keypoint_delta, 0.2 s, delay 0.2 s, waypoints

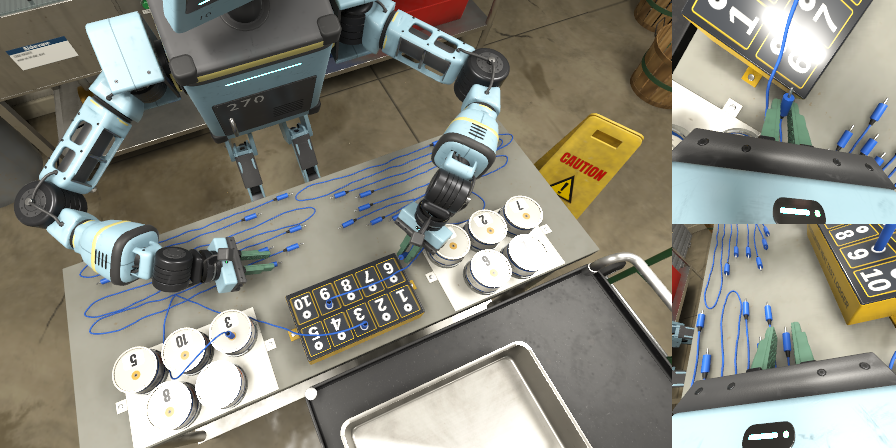R -173 827 311, 76 58 29, 36 0 -93, 22. L 152 834 329, -28 92 -28, -70 0 71, 12. Base. Camera 876, -1 90 44, 100 1 0

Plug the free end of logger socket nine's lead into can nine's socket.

R500499500 L453492511545516532523516544 B500500500
